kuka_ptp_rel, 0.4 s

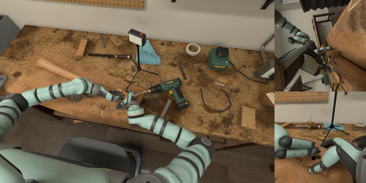R joints 37 45 -66 119 17 -62 139, 423 -40 26, 16 69 -71, 97 -23 0, 67, tips 12 -2 105, 17 78 106, 3 78 106. L joints 43 41 -59 102 111 -34 -102, 423 -22 61, 56 -58 -59, 62 77 -17, 10, tips 13 -23 104, 12 -56 105, 5 -36 62. Torso joints 334. Base. Camera 119 -211 750, 44 12 -89, 20 -98 -4

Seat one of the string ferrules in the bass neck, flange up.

R: GRIP(52.6)
L: PTP_REL {A1 3.44, A2 2.66, A3 -6.05, A4 3.52, A5 -16.43, A6 12.56, A7 26.70}
L: GRIP(10.1)
